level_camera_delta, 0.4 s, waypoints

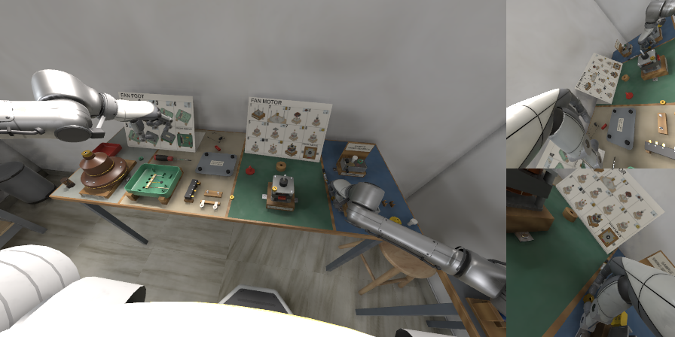R 367 669 404, 15 99 3, -13 -2 99, 5, tips 17 35 122, 18 65 123, 7 47 71, -10 44 63. L -315 352 460, -4 96 27, -78 14 -61, 21, tips 16 -25 122, 17 -77 124, 7 -47 80, -11 -44 71. Base. Head 7 49. Camera 681, 0 75 66, 100 0 0

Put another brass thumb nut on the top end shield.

R496427501502493500495t500504499i501496498m500501498r500500499 L500500500500500500501t500500500i500500500m500500499r500500500 B500500500
